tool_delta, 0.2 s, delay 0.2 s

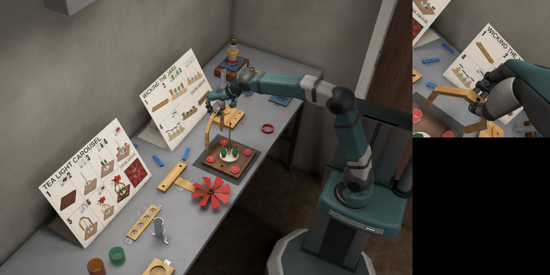R 48 1239 1419, -5 100 2, -86 -6 51, 13, tips 15 31 124, 24 59 126, 6 59 125. Base. Camera 1477, 1 70 72, 100 -1 0

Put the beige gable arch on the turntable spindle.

R502500500500500500487t502518494i498490496m500491496 B478500500
